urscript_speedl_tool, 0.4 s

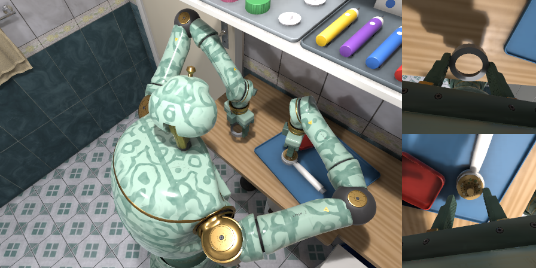R 232 848 514, 0 100 0, -47 0 -88, 46. L 49 847 615, -1 100 1, 58 1 -81, 61. Base. Camera 931, -9 81 58, 99 11 0

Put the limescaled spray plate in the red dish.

speedl(in_tool([0.000, 0.005, 0.055, 0.00, 0.00, 0.00]), a=5) # right
rq_move(186) # right
speedl(in_tool([0.000, 0.000, 0.000, 0.00, 0.00, 0.00]), a=5) # left
rq_move(139) # left
set_base([0.000, 0.000, 0.000])
